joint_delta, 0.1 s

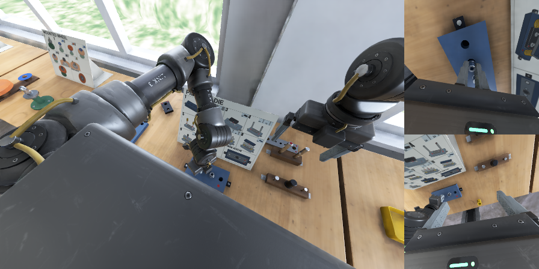R joints 124 19 -94 131 -74 29 -155, 370 -113 363, 0 0 -100, 0 -100 0, 110. L joints 89 2 -130 135 -60 -28 101, 280 123 58, 0 0 -100, 90 -43 0, 15. Torso joints 874. Base. Camera 111 32 675, 46 25 -85, 48 -88 0

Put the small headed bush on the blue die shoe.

R502501501500500502499500 L491507509501486498501485 T499 B500500500
